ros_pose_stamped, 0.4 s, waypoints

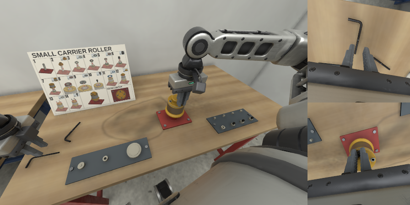R 321 -264 139, 0 -1 -100, 20 98 -1, 9. L 425 259 48, 0 0 -100, 97 -26 0, 22. Base. Camera 113 -37 421, 64 -32 -70, -45 -89 0
right_pose: {position: {x: 0.3212, y: -0.2635, z: 0.1390}, orientation: {x: 0.100, y: 0.995, z: -0.005, w: 0.001}}
right_gripper: {position: 0.0088}
left_pose: {position: {x: 0.4252, y: 0.2592, z: 0.0482}, orientation: {x: -0.794, y: -0.607, z: -0.001, w: 0.001}}
left_gripper: {position: 0.0217}
base: {forward: 0.0000, left: 0.0000, turn_left: 0.000}

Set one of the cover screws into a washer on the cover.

right_pose: {position: {x: 0.3211, y: -0.2632, z: 0.1384}, orientation: {x: 0.099, y: 0.995, z: 0.001, w: -0.001}}
right_gripper: {position: 0.0000}
left_pose: {position: {x: 0.4252, y: 0.2592, z: 0.0479}, orientation: {x: -0.794, y: -0.607, z: -0.001, w: 0.001}}
